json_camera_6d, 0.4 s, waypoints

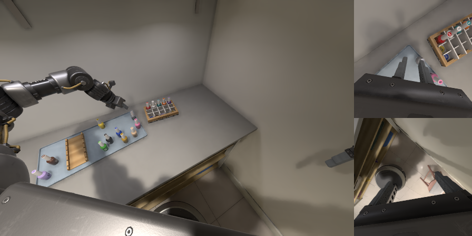R 565 156 380, 0 67 74, 98 13 -12, 110. L -333 -70 735, 16 28 95, 94 25 -23, 30. Base. Head 10 48. Camera 615, 0 -67 -74
{"right": {"position": [0.565, 0.156, 0.380], "rotation": [0.175, -0.729, 0.662, 0.984, 0.130, -0.118], "gripper": 0.110}, "left": {"position": [-0.333, -0.070, 0.735], "rotation": [0.300, -0.928, 0.220, 0.941, 0.250, -0.228], "gripper": 0.030}, "base": [0.000, 0.000, 0.000], "head": [0.175, 0.833]}

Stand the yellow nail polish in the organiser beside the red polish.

{"right": {"position": [0.565, 0.156, 0.380], "rotation": [0.176, -0.729, 0.662, 0.984, 0.129, -0.119], "gripper": 0.110}, "left": {"position": [-0.483, -0.008, 0.696], "rotation": [0.238, -0.936, 0.260, 0.964, 0.194, -0.183], "gripper": 0.030}, "base": [0.000, 0.000, 0.000], "head": [0.174, 0.833]}
